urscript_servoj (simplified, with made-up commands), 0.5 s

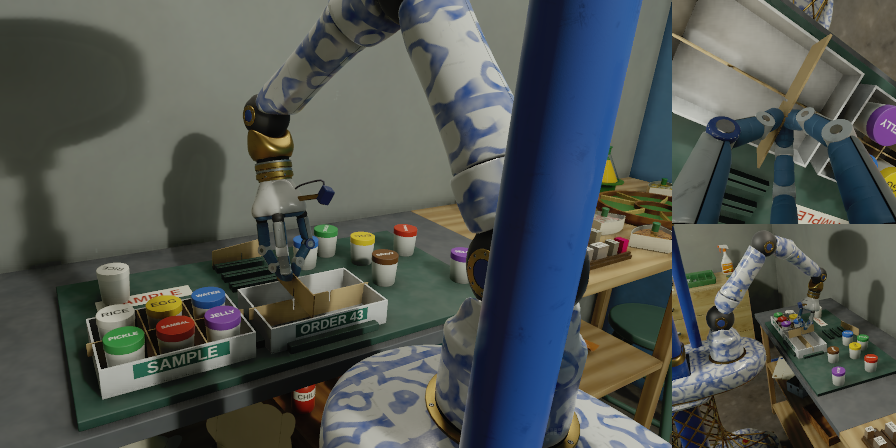R joints 4 33 17 99 -6 68 -76, 447 71 95, -33 -1 -94, -2 100 0, 0, tips 0 -8 146, 5 3 146, -5 3 145. Torso joints 513. Base. Camera -242 398 453, 81 -48 -34, -50 -87 4
servoj([0.0691, 0.5777, 0.2959, 1.7354, -0.1064, 1.1854, -1.3291])
rq_move(255)
set_thumb([0.000, -0.008, 0.146])
set_index([0.005, 0.003, 0.146])
set_middle([-0.005, 0.003, 0.145])
set_torso([0.513])
set_base([0.000, 0.000, 0.0000])

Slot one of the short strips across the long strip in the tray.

servoj([0.0588, 0.6105, 0.2844, 1.7191, -0.1038, 1.1956, -1.3317])
rq_move(196)
set_thumb([0.000, 0.016, 0.129])
set_index([-0.026, -0.015, 0.117])
set_middle([0.024, -0.014, 0.118])
set_base([0.000, 0.000, -0.0001])
